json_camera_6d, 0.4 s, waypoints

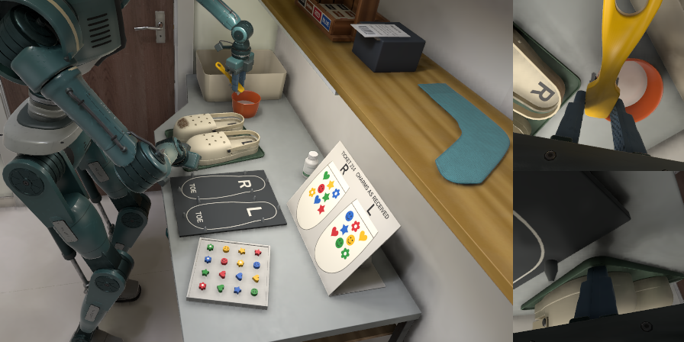R -216 -21 1384, 11 18 98, -96 -24 15, 0. L -67 -314 1595, -10 74 66, 56 -51 65, 29. Base. Camera 868, 10 -79 -61
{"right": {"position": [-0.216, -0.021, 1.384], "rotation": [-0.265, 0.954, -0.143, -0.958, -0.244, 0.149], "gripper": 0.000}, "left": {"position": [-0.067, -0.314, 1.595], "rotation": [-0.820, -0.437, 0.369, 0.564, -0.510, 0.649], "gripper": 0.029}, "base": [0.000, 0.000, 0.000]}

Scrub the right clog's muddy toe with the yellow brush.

{"right": {"position": [-0.218, -0.014, 1.387], "rotation": [-0.270, 0.950, -0.160, -0.957, -0.246, 0.151], "gripper": 0.000}, "left": {"position": [-0.142, -0.272, 1.533], "rotation": [-0.533, -0.436, 0.725, 0.839, -0.384, 0.385], "gripper": 0.000}, "base": [0.000, 0.000, 0.000]}
